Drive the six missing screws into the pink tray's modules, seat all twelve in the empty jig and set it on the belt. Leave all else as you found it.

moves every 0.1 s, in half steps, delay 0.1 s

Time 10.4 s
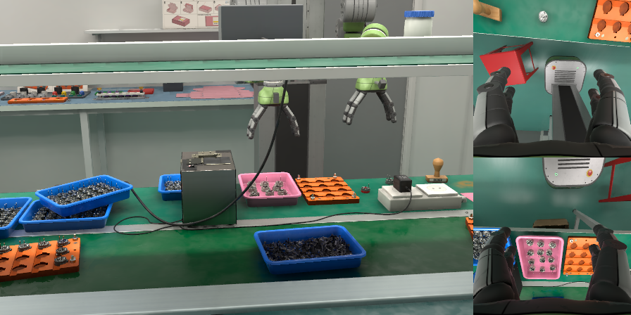C516 R527595649500600500599500514126t518426647i518574647m482574647r482426647e508553721 L605586659500600500401500486126t518574647i518426647m482426647r482574647e607549731

hold
B500497500
B499490499
R498500501 L498498501 B498479498
B496469497
B495460496
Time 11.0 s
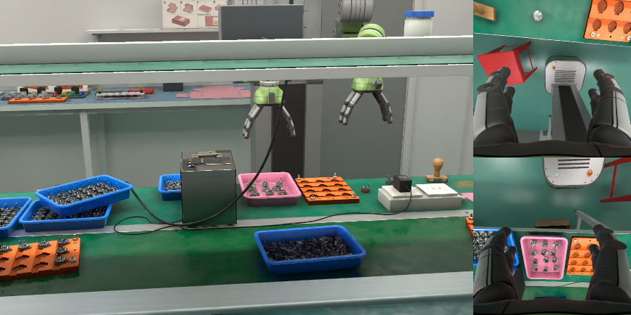C516 R522595649499600500599501513126t518426647i518574647m482574647r482426647e504553721 L600586658499600500401499486126t518574647i518426647m482426647r482574647e603549731

B495452495
B495446494
B494442494
B493440493
B493439493
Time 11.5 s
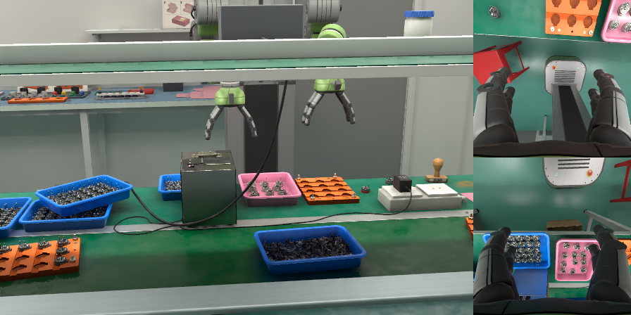C516 R490595649500600500599500511126t518426647i518574647m482574647r482426647e476553721 L568586656500600500401500488126t518574647i518426647m482426647r482574647e576549729

B493440494
B494442494
L501500502 B494446494
B495453495
B496460496
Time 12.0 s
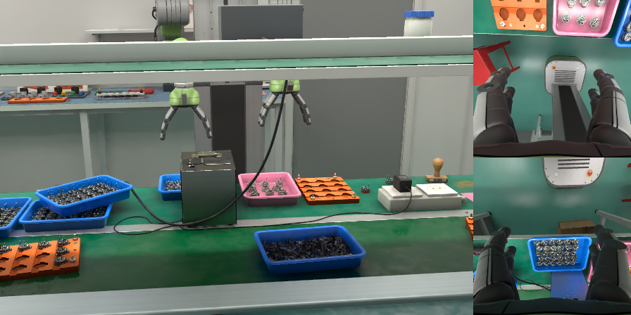C516 R455595650501600500600499509126t518426647i518574647m482574647r482426647e443553722 L533586656500600500400500491126t518574647i518426647m482426647r482574647e543549728

B497469497
B498479498
B499489499
hold
hold
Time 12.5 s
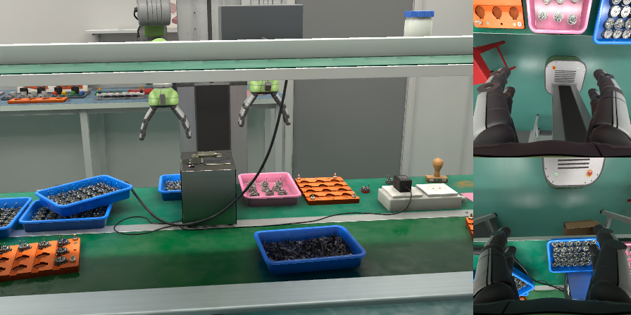C516 R441595651500600500600500508126t518426647i518574647m482574647r482426647e427553723 L520586655500600500400500492126t518574647i518426647m482426647r482574647e527549728

hold
hold
hold
hold
hold
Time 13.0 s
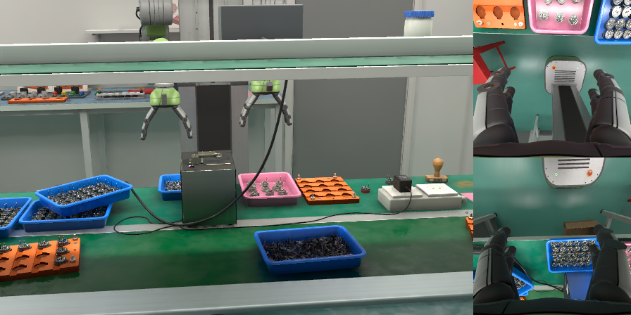C516 R442595651500600500600500508126t518426647i518574647m482574647r482426647e428553723 L521586655500600500400500492126t518574647i518426647m482426647r482574647e527549728

hold
hold
R493506477t500503500i500498500m500498500r500502500 L520504481500480500500t500497500i500503500m500503500r500497500
R483512449t500508500i500492500m500492500r500508500 L539510458500458500500t500492500i500509500m500509500r500491500
R472518423t500512500i500488500m500488500r500512500 L556514446500446500500t500488500i500512500m500512500r500488500
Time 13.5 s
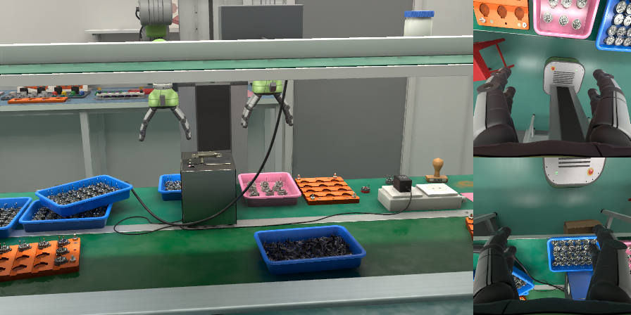C516 R441596647500600500600500508126t518428647i518572647m482572647r482428647e428553721 L524587652500600500402500481126t518572647i518428647m482428647r482572647e527550726

R465522413500502500500t500511500i500489500m500489500r500511500 L566514444500440500500t500489500i500511500m500511500r500489500
R457518423498510501500t500508500i500489500m500489500r500511500 L574514458499438498500t500492500i500511500m500511500r500489500
R453510440498520501500t500506500i500489500m500489500r500511500 L579512476499438498500t500494500i500511500m500511500r500489500
R454504463498536501500t500504500i500489500m500489500r500511500 L582510489497436499500t500495500i500511500m500511500r500489500e515506479
R457500479498548501500t500505500i500489500m500489500r500511500 L584510497499436498500t500495500i500511500m500511500r500489500e517494484
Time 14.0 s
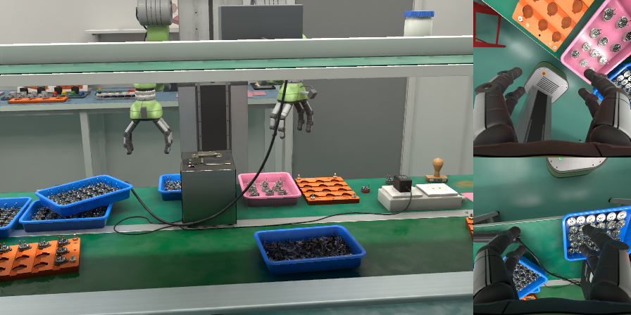C516 R430600627500600501600500497095t518443647i518554647m482554647r482446647e429555703 L543591641499600501428500431095t518557647i518446647m482446647r482554647e529554713

R455498486498552501500t500507500i500489500m500489500r500511500 L588510502499438498500t500493500i500511500m500511500r500489500e519496483
R452498490498550501500t500508500i500489500m500489500r500511500e495504489 L592512503499438498500t500492500i500511500m500511500r500489500e523502484
R451498492498550501500t500509500i500489500m500489500r500511500e494498496 L593514504499438498500t500491500i500512500m500512500r500488500e526504480
R450498490500552500500t500509500i500488500m500488500r500512500 L596512505499438498500t500491500i500512500m500512500r500488500
R451498492501552502500t500509500i500495500m500495500r500505500 L596512505499438498500t500491500i500512500m500512500r500488500
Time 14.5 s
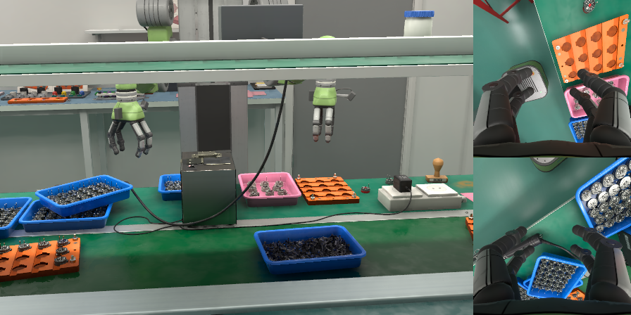C516 R417600623501600500587499450069t518454647i518538647m482538647r482462647e426556698 L568595641499600500481500402068t518546647i518462647m482462647r482538647e535553708

R449496493501552502500t500508500i500495500m500495500r500505500 L591512505499440498500t500492500i500512500m500512500r500488500
R449496493498552501500t500511500i500497500m500497500r500503500 L573510504499452498500t500489500i500511500m500511500r500489500
R449496493498550501500t500504499i500491498m500491498r500509498 L550506505499466498500t500488500i500506500m500506500r500494500
R449496493500550500500t500515496i500475493m500475493r500525493 L526500504499482498500t500488500i500504500m500504500r500496500
R449496493500552500500t500502500i500498500m500498500r500502500 Lt500496499i500506498m500506498r500494498
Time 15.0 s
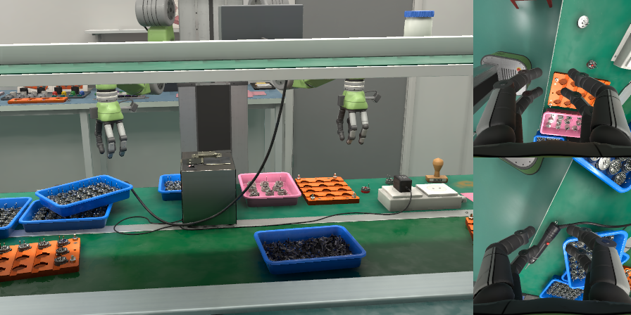C516 R403600621500600500552500415046t518466647i518529646m482529646r482471646e423557693 L588598642499600500525500403038t518530647i518477647m482477647r482523647e544556702

R449498493500552500500i500507501m500507501r500493501 Lt500487495i500521492m500521492r500479492
R449498493501550502500t500496502i500513503m500513503r500487503 Lt500495500i500501500m500501500r500499500
R454496493501546502500 Lt500492499i500508498m500508498r500492498
R463496494498538501500 Lt500502503i500489504m500489504r500511504
R478498499498522501500 Lt500502501
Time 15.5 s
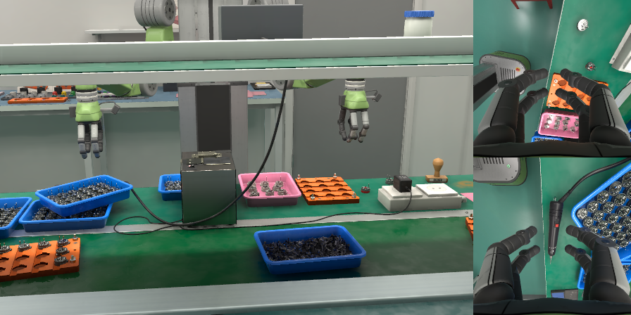C516 R390599618500600500508500400045t518469647i518530646m482530646r482470647e417558687 L588597642500600500526500403016t518519645i518487644m482487644r482513644e545556702

hold
Lt500501500
R501498502500500500500
hold
hold
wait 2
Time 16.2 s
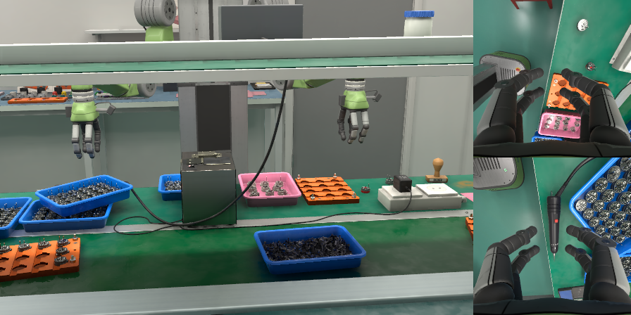C516 R388599618500600500501500400046t518469647i518530647m482530647r482470647e416558686 L588597642500600500526500403027t518522647i518479647m482479647r482521647e545556702

R500498504
L499498503
hold
hold
R482522499
R462546498
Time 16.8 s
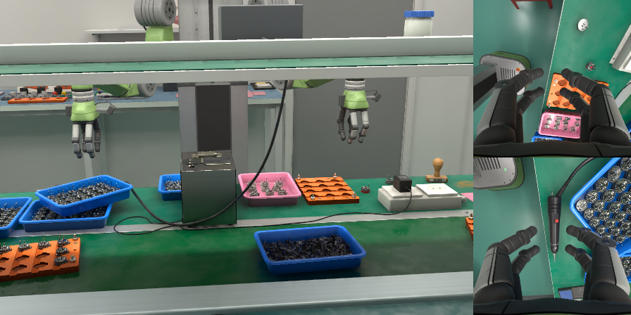C516 R388599618500600500501500400046t518469647i518530647m482530647r482470647e416558687 L588597642500600500526500403027t518522647i518479647m482479647r482521647e545556702

R449564498500502500500
R445572497
R456564499
R474548500
R489540500
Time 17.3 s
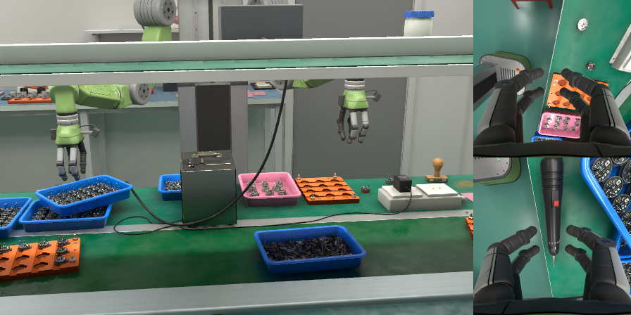C516 R376617617501600501500501400046t518469647i518530647m482531647r482470647e411564684 L588597642500600500526500403027t518522647i518479647m482479647r482521647e545556702

R498538501
R501536502
R499532503t500503500i500497500m500497500r500503500
R499520503t500506500i500495500m500495500r500505500
hold
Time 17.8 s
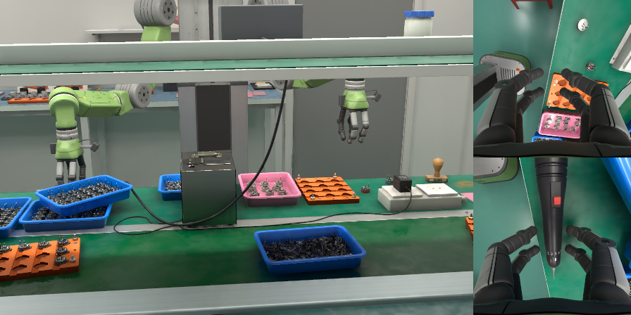C516 R375627617500600501500501400043t518470647i518529647m482529647r482471647e411567684 L588597642500600500526500403027t518522647i518479647m482479647r482521647e545556702

R501500502t500506500i500495500m500495500r500505500
Rt500506500i500495500m500495500r500505500
Rt500506500i500495500m500495500r500505500
R501498502t500506500i500495500m500495500r500505500
Rt500501500i500499500m500495500r500505500
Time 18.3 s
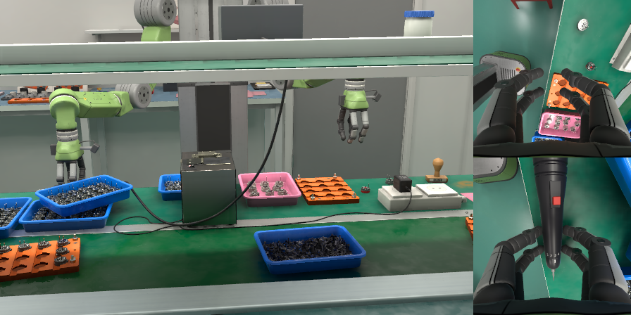C516 R375627617500600500500500400028t518479647i518523647m482523647r482478647e411568685 L588597642500600500526500403027t518522647i518479647m482479647r482521647e545556702

Rm500500499r500505500
Rt500515494i500481493m500481493r500518493
Rt500528487i500463482m500464482r500535482
Rt500536479i500451469m500452469r500546469
Rr500544470
Ri500453470
Rr500544471
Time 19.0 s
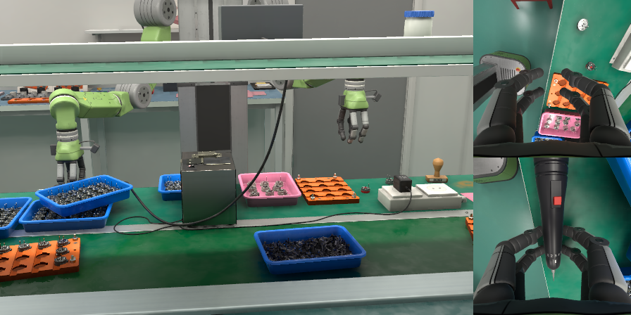C516 R375627617500600500500500400023t518482646i518521646m482520646r482482646e411568685 L588597642500600500526500403027t518522647i518479647m482479647r482521647e545556702

Rt500534481
hold
hold
hold
R501496502
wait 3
R501476502
R501454502
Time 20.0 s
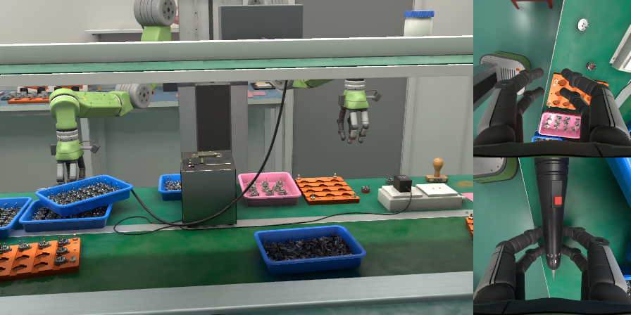C516 R375627617500600500500500400023t518482646i518521646m482521646r482482646e411568685 L588597642500600500526500403027t518522647i518479647m482479647r482521647e545556702

R500438500
R501428502
R501424502
R501430502500498500500
R504456500500486506500
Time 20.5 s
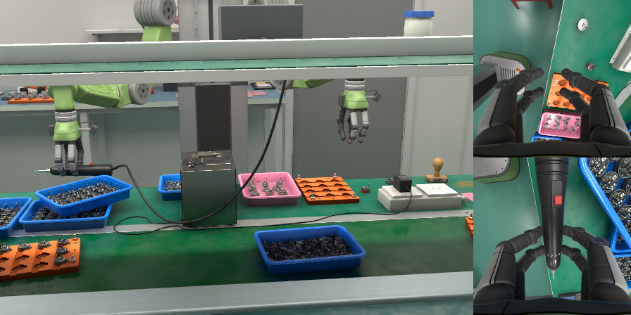C516 R375611617499600500500500400023t518482646i518521646m482520646r482482646e411563684 L588597642500600500526500403027t518522647i518479647m482479647r482521647e545556702

R509482496502470510500
R511494495502462514500
R510492494503456516500
R512488493504450520500
R514484492505444522500
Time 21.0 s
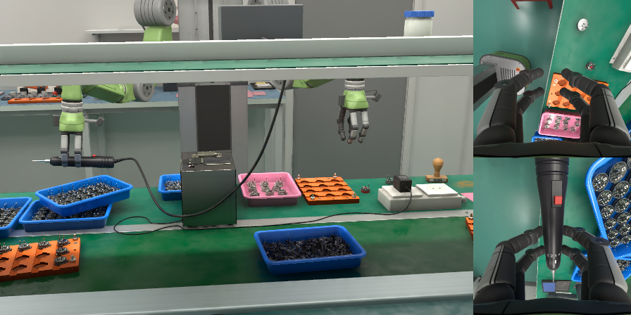C516 R376605615488599499528503404023t518482646i518521646m482520646r482482646e414562685 L588597642500600500526500403027t518522647i518479647m482479647r482521647e545556702

R519480488504438524500
R522478484507432527500
R523474482509428531500i500452469
R524472479509428533500
R527468478512428534500
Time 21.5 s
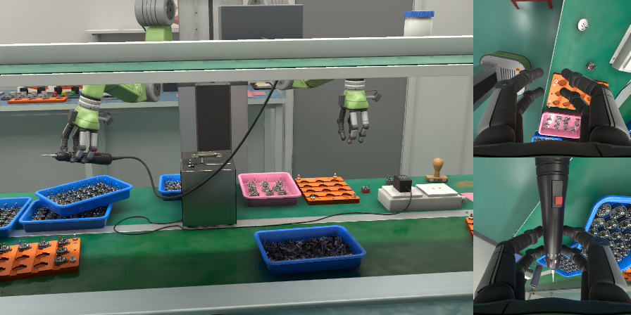C516 R381600611465593491575522437023t519482646i518521646m482520646r482482646e421563689 L588597642500600500526500403027t518522647i518479647m482479647r482521647e545556702

R532466478513428536500
R536466476514430538500
R537464476514430538500
R542462476514430539500
R546462476513432542500
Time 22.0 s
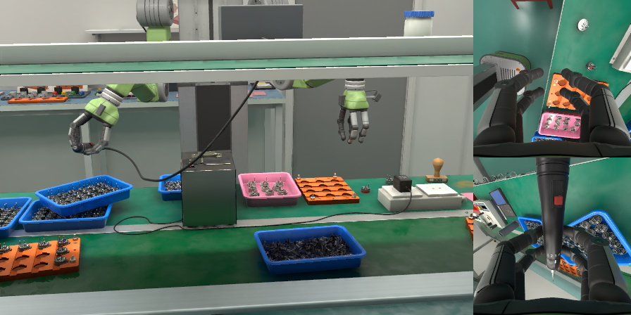C516 R389591603447579470583555499023t519482646i518521646m482520646r482482646e427564695 L588597642500600500526500403027t518522647i518479647m482479647r482521647e545556702

R553460476512434545500
R556460479513436547500
R561460481512438549500e508496534
R566460481511438552500
R572460485509440553500
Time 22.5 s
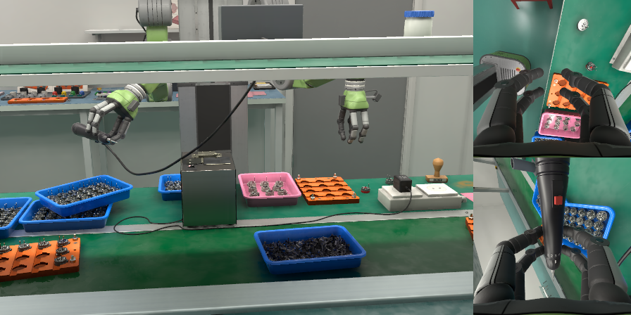C516 R404581595443560443537580548023t519482646i518521646m482520646r482482646e430565704 L588597642500600500526500403027t518522647i518479647m482479647r482521647e545556702

R576464490510442554500
R579462493506442556500
R583464496505442559500
R588464502501444560500
R590464508498448562500
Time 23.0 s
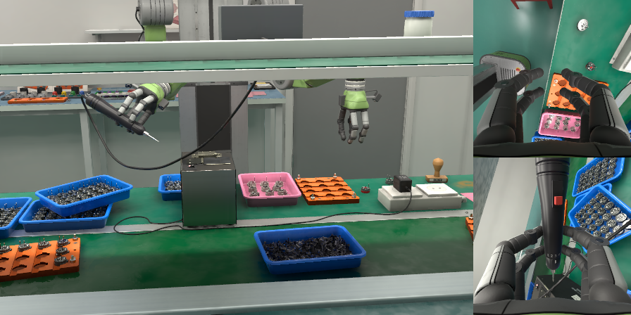C516 R426570591457538418463575554023t519482646i518521646m482520646r482482646e430566713 L588597642500600500526500403027t518522647i518479647m482479647r482521647e544556702

R593466515495450561500
R595468519493450561500
R590472523492456558500
R583476528489460552500
R573478528489466546500
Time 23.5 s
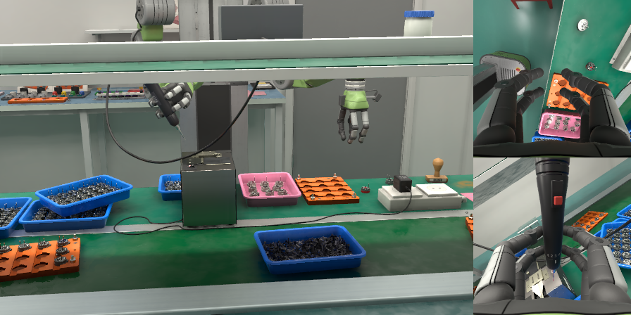C516 R453561594484516403410538522023t519482646i518521646m482520646r482482646e426565722 L588597642500600500526500403027t518522647i518479647m482479647r482521647e545556702

R562482524488472540500
R557496511490478528500
R552512495493486518500
R549518488494490516500
R545516488495490515500
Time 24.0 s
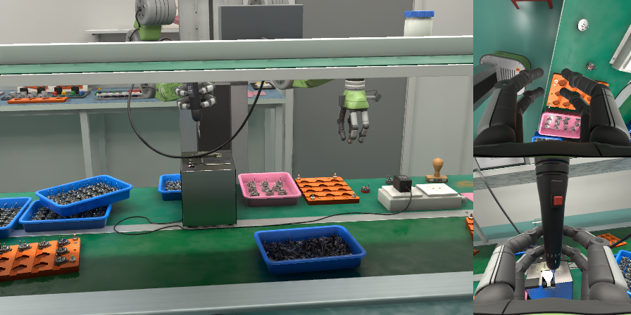C516 R472559598504505400400507497023t518482646i518521646m482520646r482482646e425566723 L588597642500600500526500403027t518522647i518479647m482479647r482521647e545556702

R526508495497492508500
Rt500533482i500452468
R497498503500500500500
hold
hold
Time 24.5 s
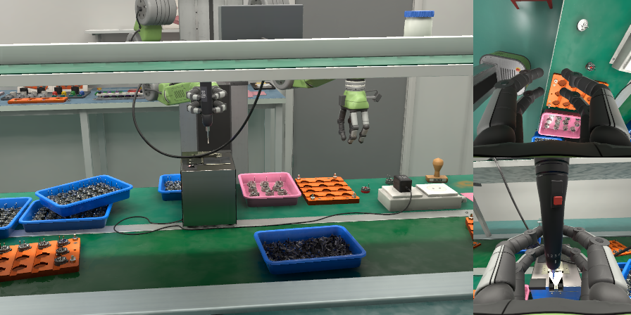C516 R478561596508503400400500492023t518482646i518521646m482520646r482482646e427567720 L588597642500600500526500403027t518522647i518479647m482479647r482521647e544556702

hold
hold
R497496503
R495496504
hold
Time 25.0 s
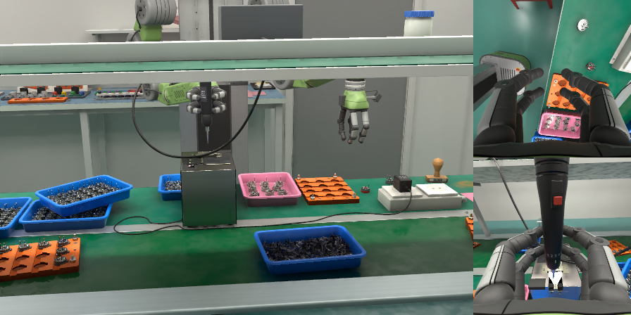C516 R478561596508503400400500492023t518482646i518521646m482520646r482482646e427567720 L588597642500600500526500403027t518522647i518479647m482479647r482521647e545556702

hold
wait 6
R496514495499500503500
R495530489497500503500
R497528493
R497520499
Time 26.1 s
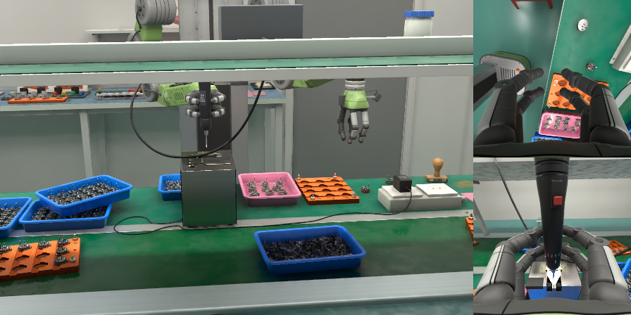C516 R478565595508502400400499492023t518482646i518521646m482520646r482482646e427568720 L588597642500600500526500403027t518522647i518479647m482479647r482521647e545556702

R499514503
R497512503
hold
R498498501
R498484501
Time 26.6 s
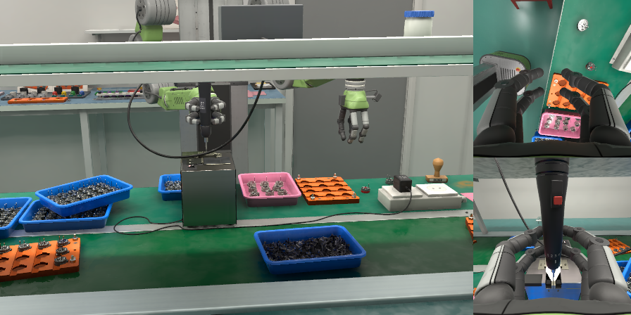C516 R477569594508502400400499492023t519482646i518521646m482520646r482482646e427570720 L588597642500600500526500403027t518522647i518479647m482479647r482521647e544556702

R498468501
R499460503
R498464505
R499476503
R499490503
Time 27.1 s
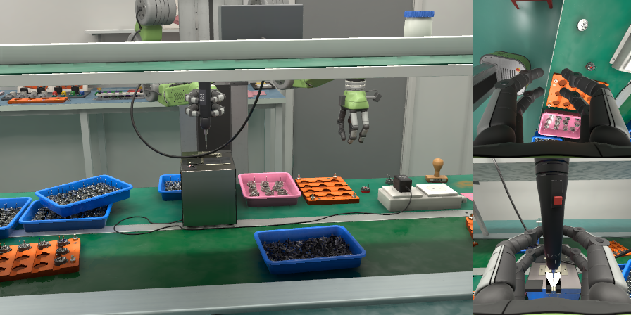C516 R477562594508502400400499492023t519482646i518521646m482520646r482482646e427567719 L588597642500600500526500403027t518522647i518479647m482479647r482521647e545556702

hold
hold
R525496507
R554496514
R578496521
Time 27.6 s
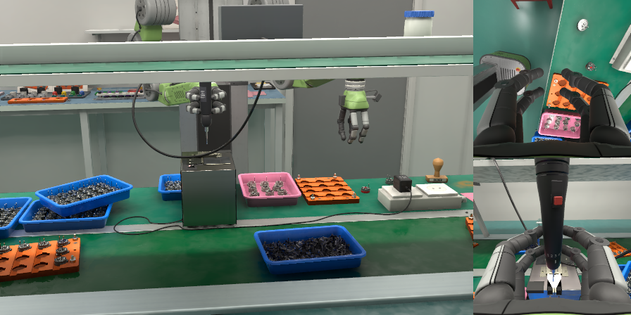C516 R480561595508502400400499492023t519482646i518521646m482520646r482482646e428567718 L588597642500600500526500403027t518522647i518479647m482479647r482521647e545556702

R593500524
R595514525
R590532523
R576556520
R562574518
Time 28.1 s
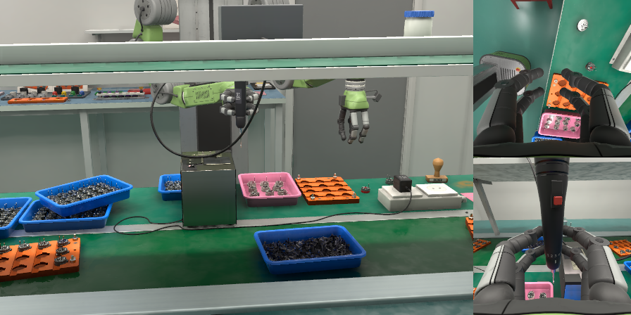C516 R504565600508502400400499492023t519482646i518521646m482520646r482482646e438569710 L588597642500600500526500403027t518522647i518479647m482479647r482521647e544556702

R554584514
R551582513
R542576513
R531566511
R516554506
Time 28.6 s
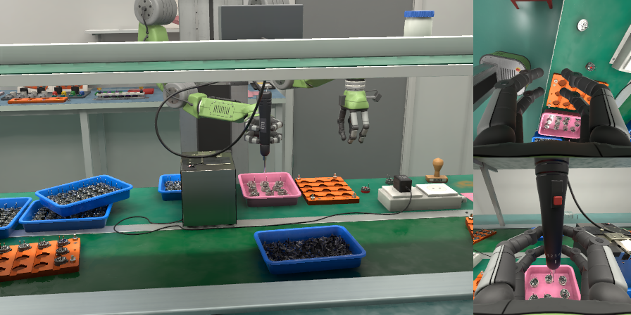C516 R519587604508501400400499492023t518482646i518521646m482520646r482482646e449571705 L588597642500600500526500403027t518522647i518479647m482479647r482521647e544556702

R503542503
R497522503
R497504503
hold
R498498501
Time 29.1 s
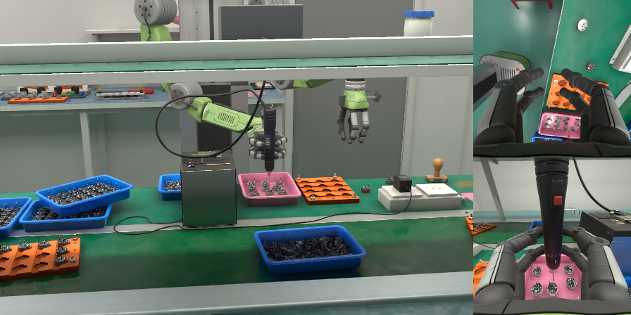C516 R522597604508502400400499492023t518482646i518521646m482520646r482482646e453572704 L588597642500600500526500403027t518522647i518479647m482479647r482521647e544556702

hold
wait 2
R498500501
R500504500
R500504500
R498502501
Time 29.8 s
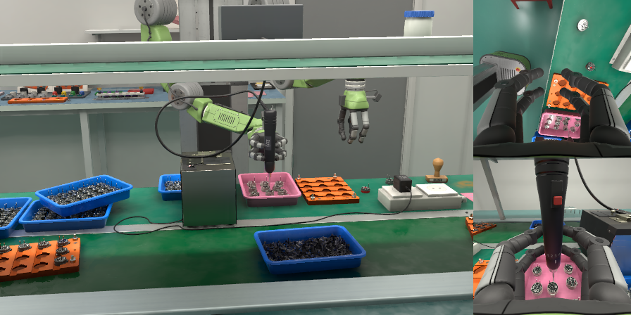C516 R522598604508502400400499492023t518482646i518521646m482520646r482482646e453572703 L588597642500600500526500403027t518522647i518479647m482479647r482521647e544556702

R498502501
R499502503
hold
Rt500532483i500452467r500543472
hold
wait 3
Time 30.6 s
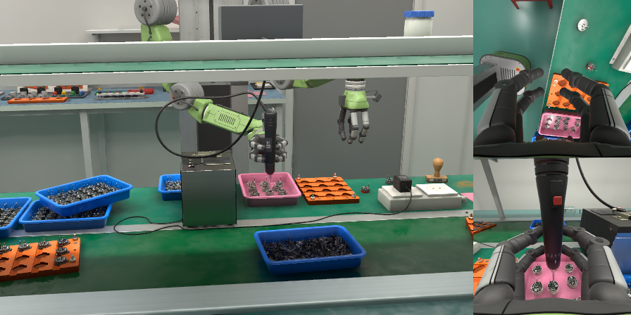C516 R522599604508502400400499492023t518482646i518521646m482520646r482482646e454572703 L588597642500600500526500403027t518522647i518479647m482479647r482521647e544556702

hold
R496500502
R496502502
R497504503
R497506503
R498508501
R498510501
R496512502
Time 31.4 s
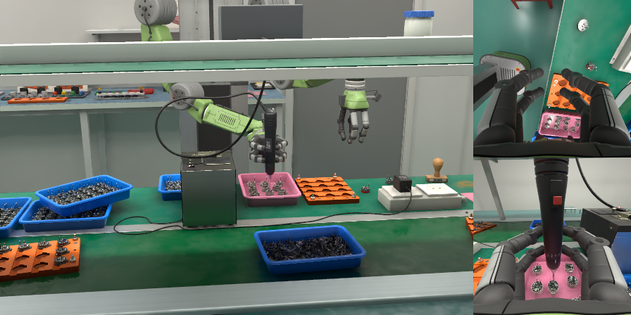C516 R522599604508501400400499492023t519482646i518521646m482520646r482482646e454572703 L588597642500600500526500403027t518522647i518479647m482479647r482521647e544556702

R496512502
hold
hold
hold
hold
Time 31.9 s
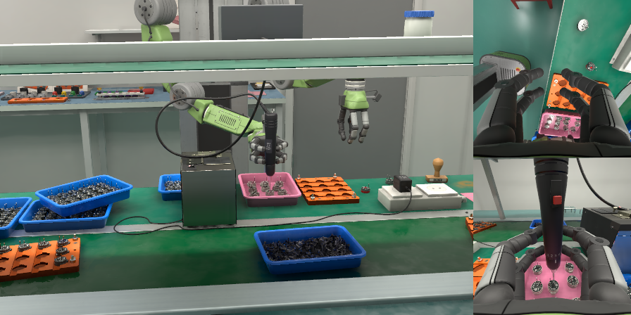C516 R522600604508501400400499492023t519482646i518521646m482520646r482482646e455572703 L588597642500600500526500403027t518522647i518479647m482479647r482521647e545556702

hold
hold
hold
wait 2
R496482502
R496460502
